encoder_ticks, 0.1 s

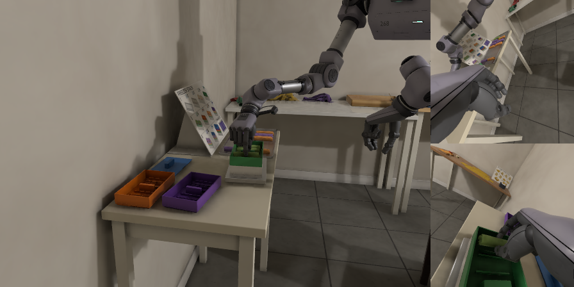R joints 30 -4 60 30 -50 -41, 655 -133 95, 15 19 -97, 83 50 23, 5, tips 14 33 124, 22 62 125, 5 44 64, -12 42 57, -28 39 52. L joints 5 4 112 46 -109 -73, 397 180 155, 3 -2 -100, 2 100 -2, 21, tips 15 -29 124, 22 -65 126, 5 -65 125, -11 -40 66, -27 -38 59. Torso joints 718. Base. Camera 1315 752 455, -50 -82 -29, -85 52 0
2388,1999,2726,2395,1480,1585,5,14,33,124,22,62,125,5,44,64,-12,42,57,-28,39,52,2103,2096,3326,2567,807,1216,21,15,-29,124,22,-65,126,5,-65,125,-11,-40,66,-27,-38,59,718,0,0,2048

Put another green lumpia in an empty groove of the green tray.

2394,2001,2692,2410,1505,1565,0,16,41,122,21,54,123,5,44,64,-11,41,58,-27,39,53,2103,2096,3326,2567,807,1216,21,14,-28,124,22,-65,126,5,-65,125,-11,-40,66,-27,-38,59,718,0,0,2048
